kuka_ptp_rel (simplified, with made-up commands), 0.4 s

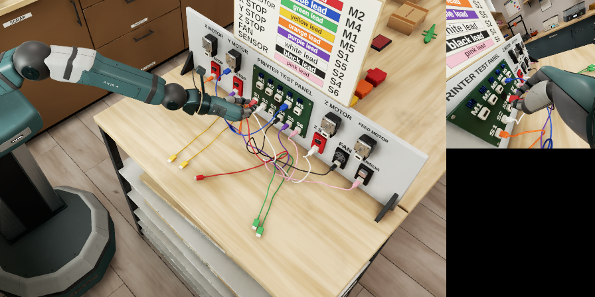R joints -49 58 61 -7 78, 599 668 150, 2 91 -41, 100 -5 -6, 3, tips 15 34 124, 16 59 125, 7 45 63. Torso joints 612. Base. Camera 1164 38 1009, -46 42 -78, 68 73 -1

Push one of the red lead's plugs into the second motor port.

PTP_REL {A1 -1.33, A2 6.28, A3 -13.04, A4 8.45, A5 1.52}
GRIP(0.0)
